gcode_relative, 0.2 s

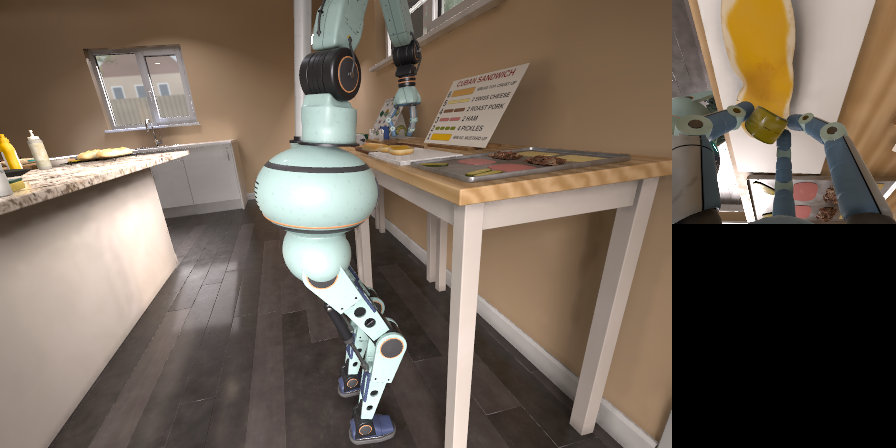R 291 237 968, 0 0 -100, 88 -47 0, 31, tips 0 -46 146, 11 6 147, -11 6 147. Base. Camera -184 -825 1028, 16 93 -32, 98 -20 -9

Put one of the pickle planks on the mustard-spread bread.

G91 G1 X-1.6 Y49.6 Z-3.0 A0.2 B0.2 C-6.9 S30.1
